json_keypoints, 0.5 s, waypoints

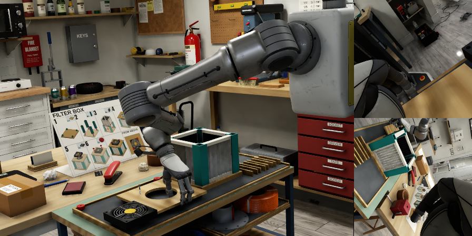R 624 -521 342, 57 1 -82, 5 100 5, 25, tips 14 22 134, 16 80 135, 7 47 80, -11 43 71. L 487 243 38, 0 1 -100, 100 -1 0, 48, tips 13 -18 134, 25 -82 135, 7 -83 135, -11 -43 66. Base. Camera -586 1201 617, 72 -66 -21, -69 -73 -7
{"right": {"points": [556.1, -522.7, 440.7, 623.3, -543.9, 341.0, 625.4, -499.0, 343.0], "thumb": [13.9, 22.2, 134.5], "index": [16.2, 79.7, 135.0], "middle": [6.7, 47.0, 79.8], "ring": [-10.7, 43.2, 70.9]}, "left": {"points": [486.9, 241.8, 157.7, 521.0, 242.5, 37.7, 453.0, 243.1, 37.6], "thumb": [13.3, -18.4, 133.8], "index": [25.4, -82.4, 135.2], "middle": [7.0, -82.7, 135.0], "ring": [-11.0, -43.2, 65.7]}, "base": [0.0, 0.0, 0.000]}

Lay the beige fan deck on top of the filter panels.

{"right": {"points": [556.1, -522.8, 440.6, 623.2, -544.1, 340.9, 625.4, -499.1, 343.0], "index": [16.2, 79.3, 135.0], "middle": [6.6, 47.1, 80.0], "ring": [-10.9, 43.5, 70.2]}, "left": {"points": [486.8, 241.7, 205.0, 513.4, 242.4, 85.1, 460.4, 242.9, 85.0], "thumb": [15.3, -51.3, 124.8], "index": [23.7, -64.6, 131.3], "middle": [6.5, -65.8, 130.1], "ring": [-11.0, -45.1, 60.8]}, "base": [0.0, 0.1, 0.000]}
